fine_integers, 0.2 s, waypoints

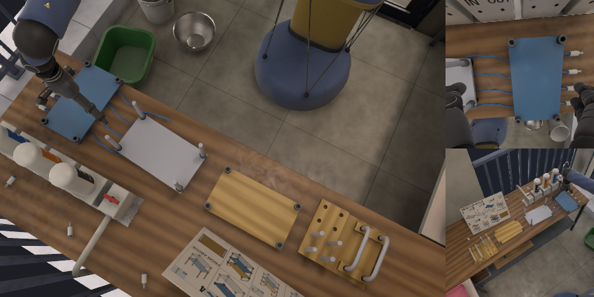R 971 -540 118, 2 0 -100, -14 -99 0, 152, tips 0 -110 164, 15 109 165, -15 110 165. Base. Camera 1143 88 1112, -25 -14 -96, -48 88 0
97107,-53986,11752,31317,-2164,367,15230,0,-11022,16387,1517,10939,16527,-1517,10960,16501,0,0,0

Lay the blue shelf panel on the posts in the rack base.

96500,-55719,13211,29262,-11647,1631,15230,0,-10853,16602,1517,10672,16762,-1517,10701,16759,3,0,-4
